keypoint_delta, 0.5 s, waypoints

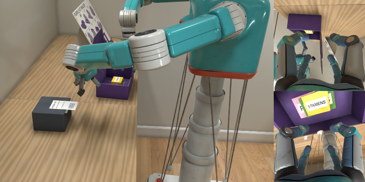R 1 529 1284, 9 99 -9, 92 -5 39, 62, tips 0 -37 123, 38 0 123, 0 38 123, -37 0 123. L -147 490 1087, 12 62 77, -72 59 -37, 62, tips 0 38 123, 38 0 123, 0 -38 124, -38 0 123. Base. Camera 1433, 3 45 89, 100 -6 0

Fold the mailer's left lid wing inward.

R488507492503507566520491469t500500500i500500500m500500500r500500500 L498503506497504499504498501t500500501i500500501m500500500r500500500 B500500500
